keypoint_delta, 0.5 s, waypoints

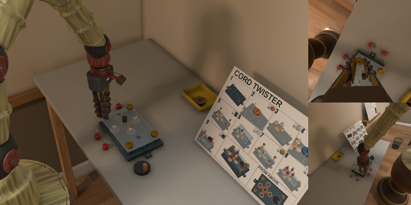R -185 953 1110, 0 100 1, 42 -1 91, 24. Base. Camera 1034, -1 64 77, 100 1 0

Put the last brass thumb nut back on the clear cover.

R500505501510499520491500477 B500500500
